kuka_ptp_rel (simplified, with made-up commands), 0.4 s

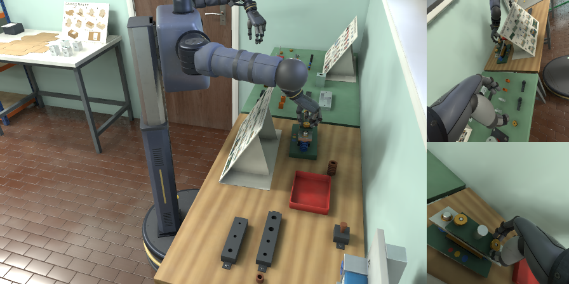R joints 93 43 -119 119 40 -75 111, 501 -189 933, -1 -1 -100, 94 -33 -1, 26, tips 14 25 125, 24 66 125, 6 67 125, -9 40 59, -21 39 53. L joints 103 90 -98 103 123 -75 -60, 418 399 1095, 0 0 -100, -33 94 0, 57, tips 15 -11 124, 24 -82 125, 6 -83 126, -10 -40 66, -21 -40 59. Torso joints 760. Base. Camera -6 -1329 1672, 9 82 -56, 99 -13 -4

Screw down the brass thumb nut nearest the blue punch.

R: PTP_REL {A1 3.82, A2 6.20, A3 -4.65, A4 0.39, A5 -2.71, A6 19.79, A7 -21.60}
R: GRIP(25.1)
L: PTP_REL {A1 0.05, A2 -0.11, A3 0.07, A4 -0.29, A5 0.11, A6 -0.21, A7 -0.08}
L: GRIP(56.4)
SET_torso({t1 -1.5})
